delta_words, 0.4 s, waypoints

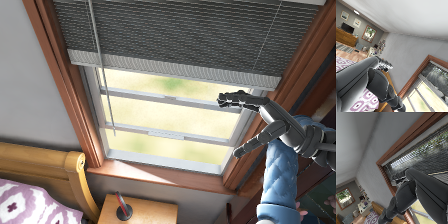R 154 366 293, -96 27 -11, -19 -31 93, 96, tips 17 -13 122, 29 106 124, 6 107 125, -18 107 121. L 16 367 -177, 1 33 94, 99 12 -5, 96, tips 17 13 122, 29 -106 124, 6 -107 125, -18 -107 121. Camera 2229, 5 75 66, 100 -6 0

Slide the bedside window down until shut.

R left 6 down 8 away 14 tipaway 3 ccw 1 tipright 1 close 12t500511502i499489501m500488500r501488500
